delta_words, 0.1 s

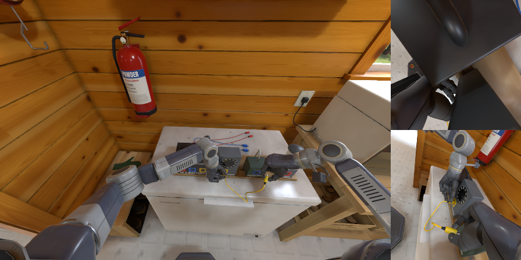R 303 530 292, -12 99 -11, -82 -4 57, 2, tips 15 35 124, 16 59 125, 7 45 62, -10 43 56, -22 42 51. L 140 620 358, 80 60 2, 60 -80 5, 5, tips 12 -37 123, 25 -58 126, 4 -57 124, -10 -43 55, -22 -42 51. Base. Head 0 42. Camera 689, 0 67 74, 100 0 0

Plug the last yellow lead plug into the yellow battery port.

R down 1 away 1 tipaway 0 close 2t500508498i501492497m500500500r500500500l500500501 L up 1 away 6 tipaway 1 ccw 1 close 5t507475488i496516493m501512494r500501500l501500501 B500500500 E500500
